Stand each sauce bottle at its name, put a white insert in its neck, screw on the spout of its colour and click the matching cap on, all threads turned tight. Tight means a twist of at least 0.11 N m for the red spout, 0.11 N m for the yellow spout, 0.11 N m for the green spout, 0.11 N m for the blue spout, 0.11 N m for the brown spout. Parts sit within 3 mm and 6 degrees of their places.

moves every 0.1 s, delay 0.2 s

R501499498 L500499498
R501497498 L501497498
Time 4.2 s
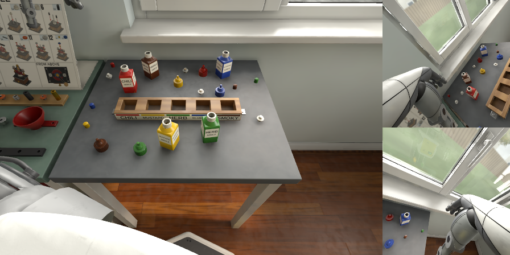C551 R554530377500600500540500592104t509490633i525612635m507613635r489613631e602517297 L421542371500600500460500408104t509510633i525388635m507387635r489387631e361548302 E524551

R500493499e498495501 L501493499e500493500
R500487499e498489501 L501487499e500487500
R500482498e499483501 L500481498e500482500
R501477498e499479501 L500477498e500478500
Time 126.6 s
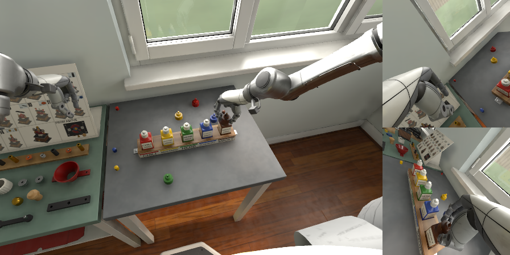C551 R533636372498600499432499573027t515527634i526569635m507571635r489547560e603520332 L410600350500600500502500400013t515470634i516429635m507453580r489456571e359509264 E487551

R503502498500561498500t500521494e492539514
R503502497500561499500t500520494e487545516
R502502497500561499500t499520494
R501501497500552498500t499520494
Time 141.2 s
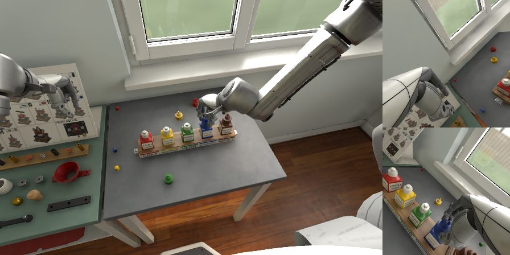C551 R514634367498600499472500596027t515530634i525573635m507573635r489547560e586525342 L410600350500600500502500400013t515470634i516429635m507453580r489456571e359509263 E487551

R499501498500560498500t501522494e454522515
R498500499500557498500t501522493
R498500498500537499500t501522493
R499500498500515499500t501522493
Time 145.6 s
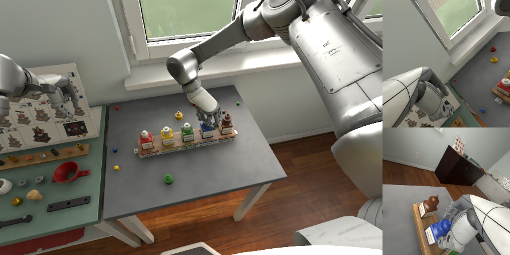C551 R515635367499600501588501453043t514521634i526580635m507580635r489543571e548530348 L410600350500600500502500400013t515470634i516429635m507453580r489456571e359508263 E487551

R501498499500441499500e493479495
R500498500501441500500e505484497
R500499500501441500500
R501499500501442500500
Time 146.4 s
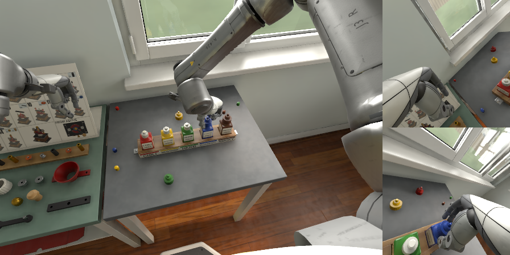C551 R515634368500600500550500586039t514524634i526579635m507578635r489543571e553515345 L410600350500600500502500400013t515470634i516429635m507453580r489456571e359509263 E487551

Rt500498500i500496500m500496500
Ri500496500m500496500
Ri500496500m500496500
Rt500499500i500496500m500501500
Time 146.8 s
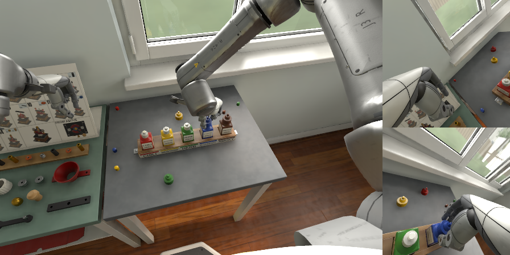C551 R515635367500600500549500587033t514524634i526573635m507573635r489543571e554515345 L410600350500600500502500400013t515470634i516429635m507453580r489456571e359509263 E487551

Ri500496500
Ri500496500
Rt500504500i499499500m500497500
Rt501509499i499497499m500494499r500500497
Rt501510499
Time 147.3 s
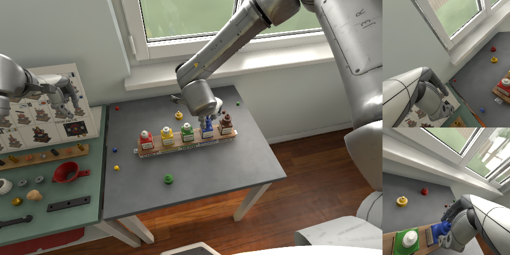C551 R515635368500600500549500587032t514524634i526570636m507574635r489543571e554515345 L410600350500600500502500400013t515470634i516429635m507453580r489456571e359509263 E487551

Rt500509498i499495498r500500497
Rt500511498i499494498m499495498r500500497
Rt500513497i499493498m499493498r500500497
Rt500513497r500500497
Rt501515496i499491498m500492497r500500497
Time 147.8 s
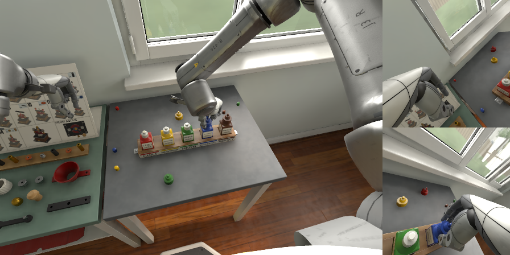C551 R515635367500600500549500587028t515526634i525570635m507572635r489543567e554515345 L410600350500600500502500400013t515470634i516429635m507453580r489456571e359509263 E487551

Rt501516496m500491497r500501497
Rt500516496i499491498r500501497
R502499499t500516496
Rt500517496i499491497r500501498
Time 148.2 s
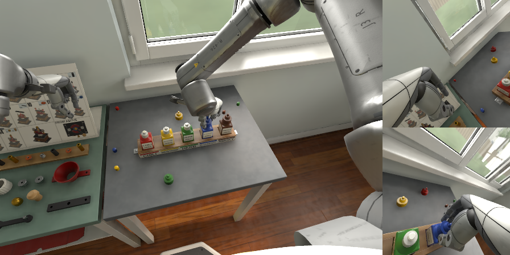C551 R515635367500600500549500587027t515527634i525569635m507571635r489544563e554515345 L410600350500600500502500400013t515470634i516429635m507453580r489456571e359509263 E487551

Rt500518496
Rt500518496m500491497r500501499
Rt500519495r500502499
R501500500500512500500t500519495
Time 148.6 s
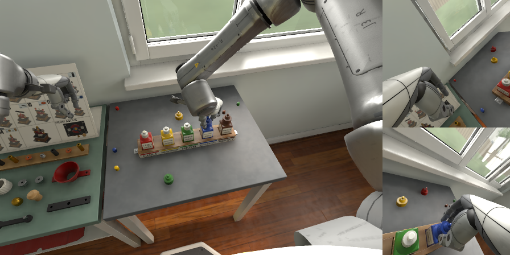C551 R515635367500600500549500587027t515526634i526569635m507571635r489545561e554515345 L410600350500600500502500400013t515470634i516429635m507453580r489456571e359509263 E487551

R501501501500535500500t500520494i498490497m499490496
R501501501500553500500t500521494
R501501500500560500500t500521494
R501501499500561500500t500521494e492530506
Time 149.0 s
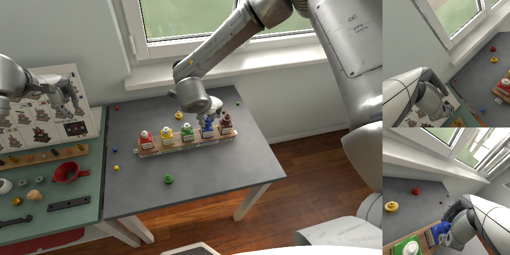C551 R515635368500600500580500560027t515527634i525569635m507571635r489547560e551521346 L410600350500600500502500400013t515470634i516429635m507453580r489456571e359509263 E487551

R501501499500560500500t500521494
R502501499500560501500t500521494
R502501499500561501500t500521494
R502501499500561501500t500521494e514527503
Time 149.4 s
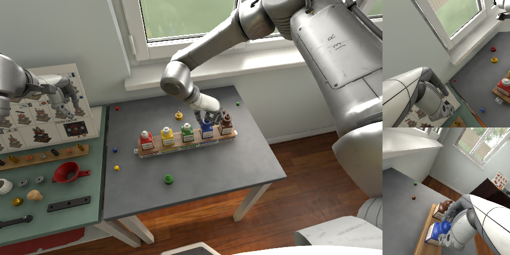C551 R515635368500600501598500480027t515527634i525569635m506571635r489547560e550532348 L410600350500600500502500400013t515470634i516429635m507453580r489456571e359509263 E487551

R501501499500561501500t500521494
R501501499500560501500t500520494
R501501499500561501500t499520494
R501501499500561501500t499520494
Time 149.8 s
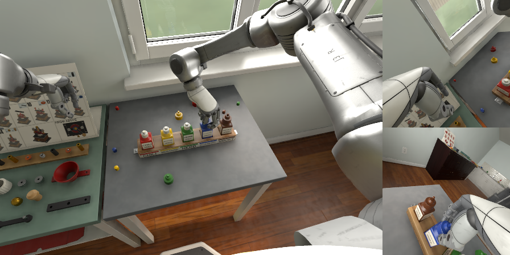C551 R515634367501600501549500413027t515527634i525569635m506571635r489547560e559540349 L410600350500600500502500400013t515470634i516429635m507453580r489456571e359508263 E487551

R502501499500561501500t499520494e547509493
R502501500500561501500t499520494
R501501500501561501500t499520494
R501501500501562501500t499520494
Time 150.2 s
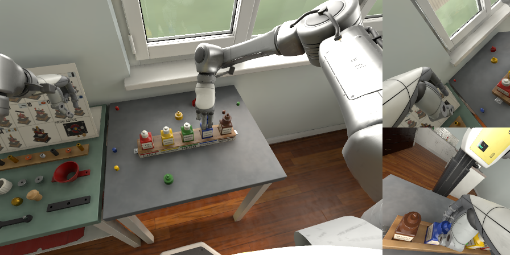C551 R515635367501600500467501406027t515527634i525569635m506571635r489547560e577544346 L410600350500600500502500400013t515470634i516429635m507453580r489456571e359509263 E487551

R501501500501561502500t499521494i499490497e551493480
R501501500501561502500t499521494
R500501500501561501500t499521494
R500501500500561501500t498521494
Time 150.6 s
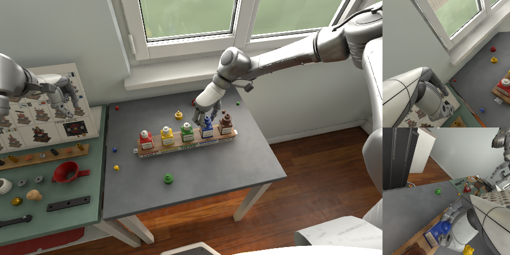C551 R514634367501600500407501463027t515527634i526568635m506571635r489547560e596539339 L410599350500600500502500400013t515470634i516429635m507453580r489456571e359508263 E487551

R500501499500561501500t498521494
R499501499501561501500t498521494
R499500500501562501500t498521494e457458511
R500499502501561500500t498521495e468485511
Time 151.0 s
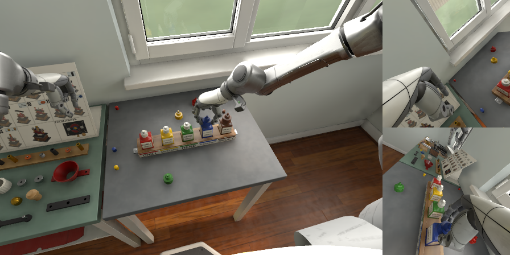C551 R513634367500600499411500546027t515526634i526568635m506570635r489547560e594523338 L410599350500600500502500400013t515470634i516429635m507453580r489456571e359508263 E487551

R504501501501561499500t498521494e486516510
R504502499501561498500t498521494e495541511
R505502498501561498500t498521494e484542514
R504501498500561498500t498521494
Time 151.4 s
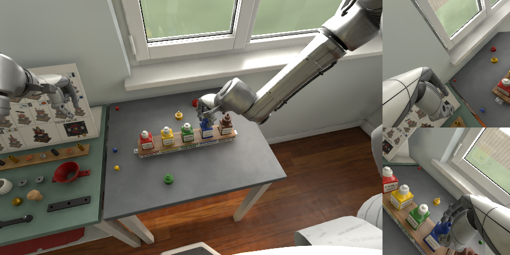C551 R514635369498600499476500597027t515527634i526568635m506571635r489547560e588526341 L410600350500600500502500400013t515470634i516429635m507453580r489456571e359508263 E487551

R502501498501561498500t498521494
R500501498501553498500t498521494e458514512
R501500498501539498500t498521495
R501499499500523499500t498521494i498493498
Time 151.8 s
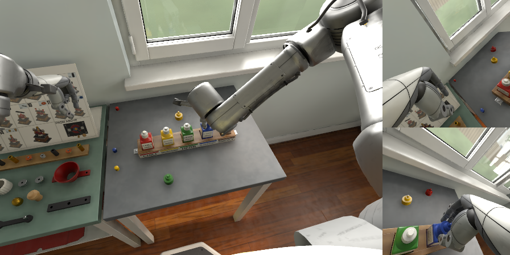C551 R515636368499600500555501584027t515526634i526567635m507571635r489547560e575535346 L410600350500600500502500400013t515470634i516429635m507453580r489456571e359509263 E487551

Rt498521494m500489496
R501500498500503500500t498521494
Rt498521494
Rt497521494
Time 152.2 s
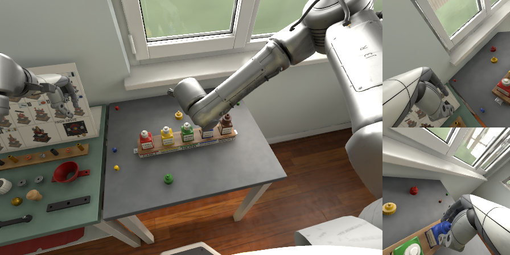C551 R515635368499600500570501571027t515526634i526567635m507571635r489547560e571536347 L410600350500600500502500400013t515470634i516429635m507453580r489456571e359508263 E487551

R501500499t498511498i499496499m500494498
Rt500499500i500499500m500499500
Ri500501500m500501500
hold
Rt500500499i500501500m500501500
Rt500499500i500501500m500501500
R501499499t499495500i500505500m500505500
Ri499512500m500507500r500498505
hold
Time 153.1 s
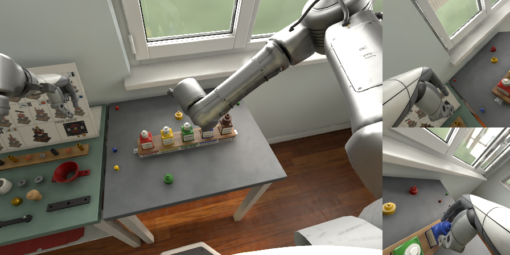C551 R515635368499600500570501571032t514524633i527569635m507574635r489547560e571536347 L410600350500600500502500400013t515470634i516429635m507453580r489456571e359508263 E487551

Rt500500501i499506500m499502500r500499506
R497499504500493500500t500502500r500499506
R489497511500480500500i500499500r500499505e500494500
R484496517501469500500t500501500i500501500m500501500r500498504e503491499
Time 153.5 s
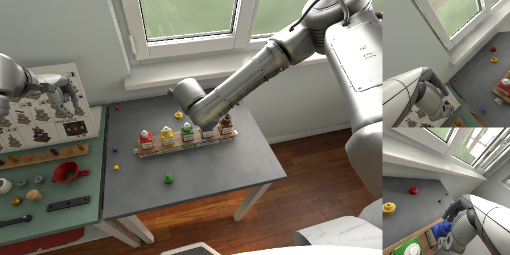C551 R515635368499600500570501571044t514520634i525580635m507580635r489545566e571536347 L410600350500600500502500400013t515470634i516429635m507453580r489456571e359508263 E487551

R481496519501464500500t500499500r500499502
R481497519500462500500i500501500
R481495520500462501500e513495496
R482495520501463501500e511495497
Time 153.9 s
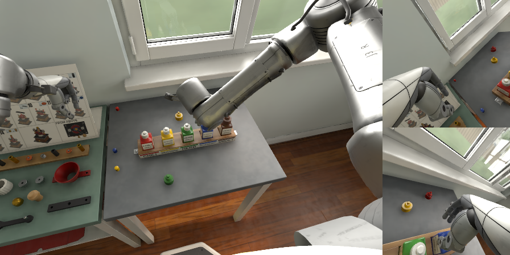C551 R508635375501600500534500594044t514521634i525581635m507581635r489543571e573534347 L410601350500600500502500400013t515470634i516429635m507453580r489456571e359509263 E487551

R481495520501462501500e510496497
R481495521500462501500e507497498
R481497520500463501500e503500499
R481496520500463502500e499499500
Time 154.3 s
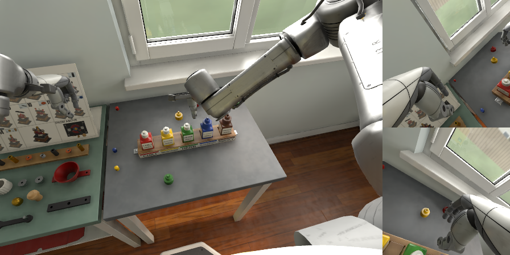C551 R499633383501600500482500598044t514521634i525581635m507581635r489543571e576531346 L410600350500600500502500400013t515470634i516429635m507453580r489456571e359509263 E487551

R481500520500463502500e491500502
R482509519500464501500
R482520518501466501500
R487528514501474501500
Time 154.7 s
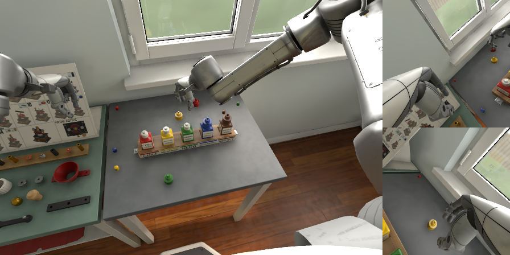C551 R491633392501600500435501576044t514521634i525581635m507581635r489543571e573530346 L410600350500600500502500400013t515470634i516429635m507453580r489456571e359508263 E487551

R494530507500486501500
R498522502500495501500
hold
R501501499
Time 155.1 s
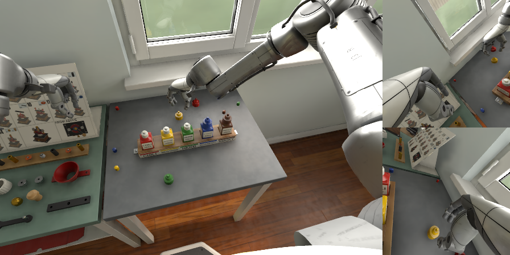C551 R487645396501600500415501553044t514521634i525581635m507581635r489543571e567539348 L410600350500600500502500400013t515470634i516429635m507453580r489456571e359508263 E487551

hold
hold
R498507500
R495515501
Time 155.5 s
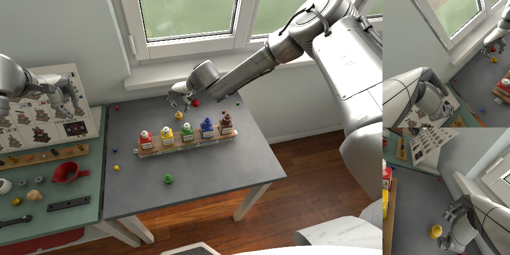C551 R487646397500600500415500553044t514521634i525581635m507581635r489543571e567540348 L410600350500600500502500400013t515470634i516429635m507453580r489456571e359509263 E487551

R496521500
R499521500
R501518498
R501513498t500502500i500499500m500498500
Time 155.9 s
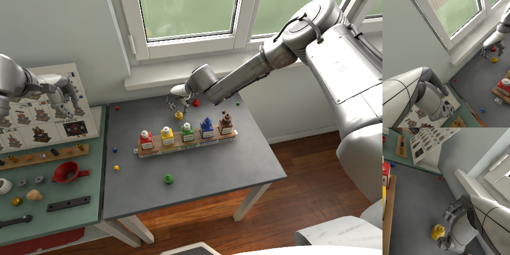C551 R485652397500600500415500553044t514521634i525581635m507581635r489543571e565547348 L410600350500600500502500400013t515470634i516429635m507453580r489456571e359509263 E487551

R501509499t500501500i500501500m500499500
R501505500t500506499i500498500m500497499r500500499
R501503499t500501500i500499500m500498500r500500501
Ri500500501m500499500
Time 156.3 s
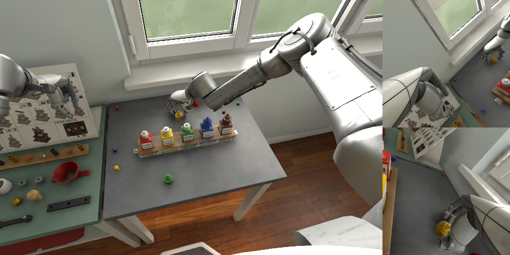C551 R485658397500600500415500553043t514522634i525581635m507580635r489543571e565552348 L410600350500600500502500400013t515470634i516429635m507453580r489456571e359508263 E487551

Rt500507499i500496499m500496499r500500499
Rt500500501i500499500m500499500r500500499
Rt500502501i500496500m500496501r499500500
Rt500502501i500497501m500496501r500500501
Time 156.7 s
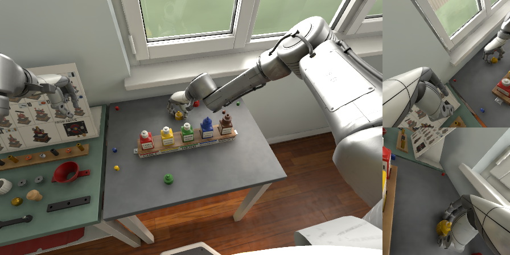C551 R485658397500600500415500553035t515526633i525578635m507576635r489543571e565553348 L410600350500600500502500400013t515470634i516429635m507453580r489456571e359508263 E487551

Rt501505500i500495500m500495500
Rt501506500i500494500m500494500
Rt500501500i500494500m500499500
Rt501506499i500498500m500497499
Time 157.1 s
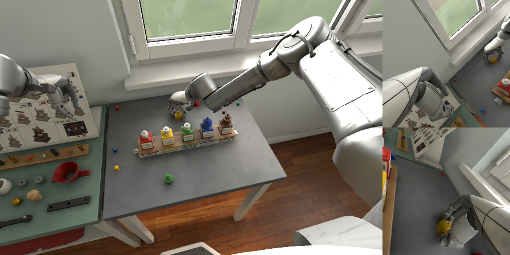C551 R485658397500600500415500553030t515528635i525575636m507573636r489543571e565553348 L410600350500600500502500400013t515470634i516429635m507453580r489456571e359508263 E487551

Rt501515496i499495498m500494497r500500497
Rt502522493i499493497m500491496
Rt502517495i499493498m500493497r500500497
Rt501515496r500500497
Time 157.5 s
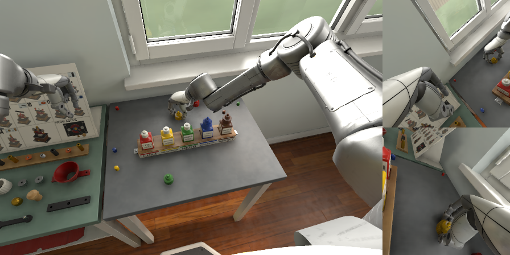C551 R485658397500600500415500553028t515529634i526573636m507572636r489543570e565553348 L410600350500600500502500400013t515470634i516429635m507453580r489456571e359509263 E487551

Rt501515496i499492498m500492497r500500497
Rt501515496r500500497
Rt501516496m500491497r500500497
Rt501516496i498491498r500501497
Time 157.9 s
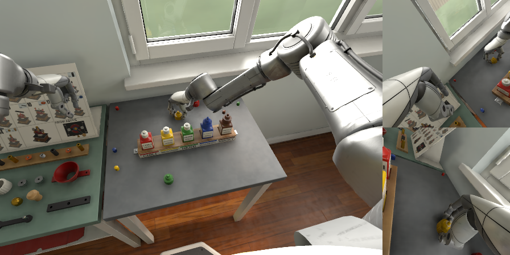C551 R485658397500600500415500553027t515530634i526573635m507572635r489543566e565553348 L410600350500600500502500400013t515470634i516429635m507453580r489456571e359508263 E487551

R500496499500499500500t501517496r500501497
R500484498500495500500t501517495
R500471496500487500500t502518495r500501498
R500465492500472500500t502519494m499490496
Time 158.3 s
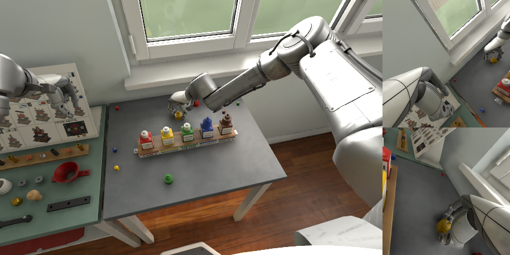C551 R485658397500600500415500552027t515529634i526573635m507572635r489544562e565550348 L410600350500600500502500400013t515470634i516429635m507453580r489456571e359509263 E487551

R498467488500457500500t502520494i499490497r500501499e477471501
R497474486500449500500t502521494i499489497m499489496r499502499e474490501
R498481485499446500500t502521494e478513502
R498486485499446500500t502521494e478533501
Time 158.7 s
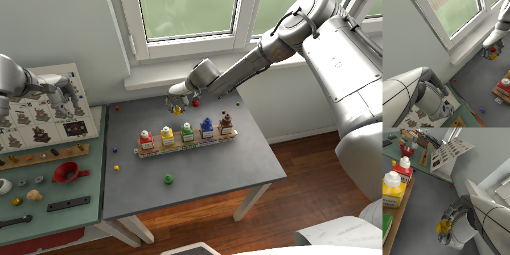C551 R484645394500600501401499510027t515530634i526573635m506572635r489546561e559539349 L410600350500600500502500400013t515470634i516429635m507453580r489456571e359509263 E487551

R500489485499446499500t502521494e470539500
R501492484499446498500t502521494e459539497
R499490485499446498500t502521494e449534493
R498493484499447499500t502521493e445536489
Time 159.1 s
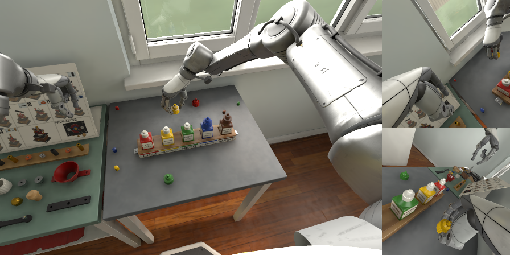C551 R483639388499600501420500439026t515530634i526573635m506571635r488547560e549549349 L410600350500600500502500400013t515470634i516429635m507453580r489456571e359508263 E487551

R497492484499447499500t502521493e442530485
R498493483500447499500t502521494e446520485
R498493482500446499500t501521494e454511485
R498492482500446498500t501521494
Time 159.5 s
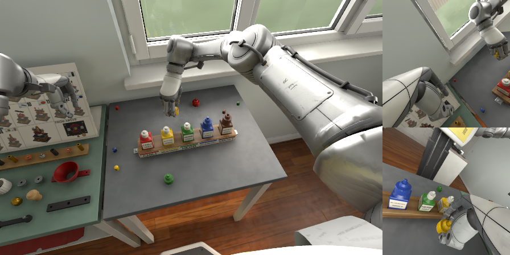C551 R482637383499600500483500401026t515530634i526573635m506571635r488547560e530558345 L410600350500600500502500400013t515470634i516429635m507453580r489456571e359508263 E487551

R499492483500447498500t501521494
R499492483500446499500t501521494e479475495
R499492484500446499500t501521494
R499492484500446499500t501521494
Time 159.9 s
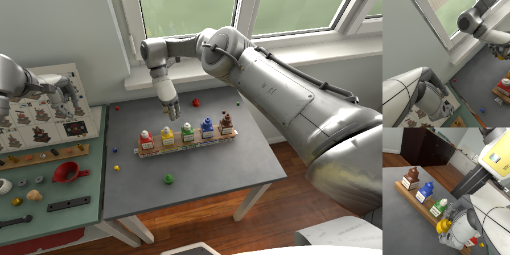C551 R481634377499600500554501416026t515530634i526573635m506571635r488547560e520550342 L410600350500600500502500400013t515470634i516429635m507453580r489456571e360508263 E487551

R498492484500447499500t501521494e493467496
R498493484500447499500t501521494e498470497
R498492486500447500500t501521494e500466496
R498492486500447500500t501521494i498489497
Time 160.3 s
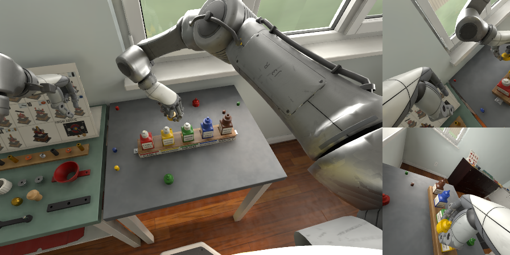C551 R480631371500600500597500477026t515530634i526573635m506571635r488547560e518535341 L410600350500600500502500400013t515470634i516429635m507453580r489456571e360508263 E487551

R498492485500447500500t501521494
R498492485501447500500t501521494
R498492485501447500500t501521494
R498492485500448499500t501521494
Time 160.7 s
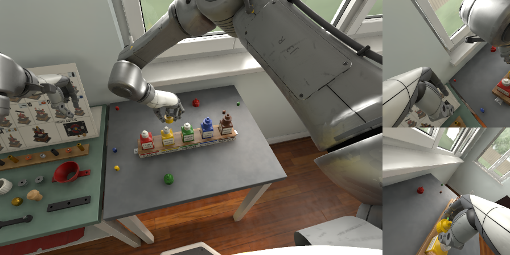C551 R479629366500600500586500550026t515530634i526573635m506571635r488547560e519519339 L410600350500600500502500400013t515470634i516429635m507453580r489456571e360508263 E487551

R498494485500449499500t501521494e512473495
R499499487500455500500t501521494m501490496e511481497
R500505489500463500500t501521494e510490500
R500505494500478500500t501521494e506498501
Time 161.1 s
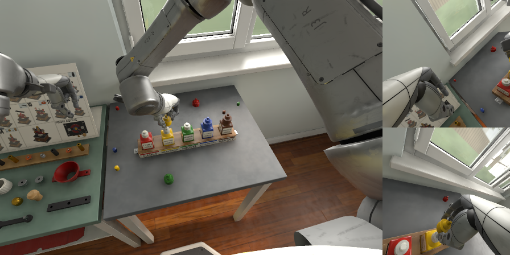C551 R477626360500600500530500595026t515530634i526573635m506571635r488547560e524508337 L410600350500600500502500400013t515470634i516429635m507453580r489456571e359508263 E487551

Rt501521493
Rt501521493
Rt501521493
Rt501521494
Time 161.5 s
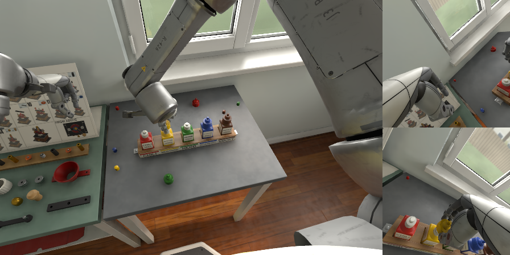C551 R477628358500600500503500600027t515530634i526573635m507572635r488547560e525506337 L410600350500600500502500400013t515470634i516429635m507453580r489456571e359508263 E487551

R502503500t501521494
R501507500t501521494
R501511500t501521494
R501511500t501521494
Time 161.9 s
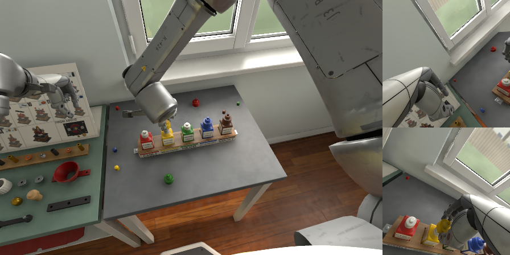C551 R477629358500600500504500600027t515530634i526573635m507571635r488547560e525508337 L410600350500600500502500400013t515470634i516429635m507453580r489456571e359508263 E487551

R501511499t501521494
R501509499500504501500t501521494
R501505499500523501500t501521494
R500501499500545500500t501521494
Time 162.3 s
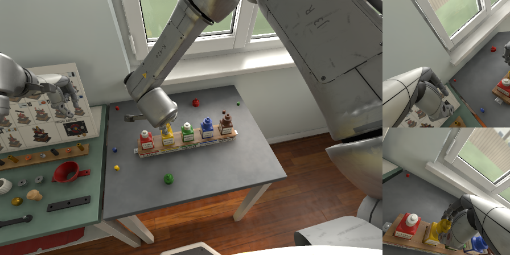C551 R477633358500600500504500600027t515529634i526573635m507571635r488547560e523512338 L410600350500600500502500400013t515470634i516429635m507453580r489456571e360508263 E487551

R500501499500558500500t501522494m499491497
R499501499500561500500t501522494e482531501
R500501500499560500500t502522494
R500501500499560500500t502522494
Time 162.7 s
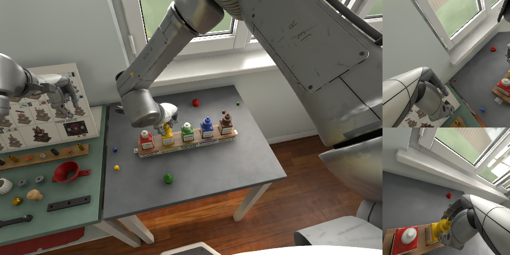C551 R476634358499600501562500579027t515529634i526572635m507571635r488547560e517521339 L410600350500600500502500400013t515470634i516429635m507453580r489456571e360508264 E487551

R500501500499561500500t501522494
R500501500500560500500t502522494
R500501500500560501500t501521494
R500501501500560501500t501521493
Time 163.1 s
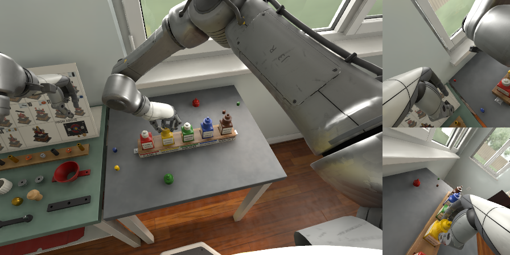C551 R476634359500600500600500506026t515529634i526572635m507571635r488547560e516535341 L410600350500600500502500400013t515470634i516429635m507453580r489456571e360508263 E487551

R501501501499561501500t501521493
R502501501499560501500t501521493e525526510
R502501501500560501500t501521494
R502501502500561501500t501521494
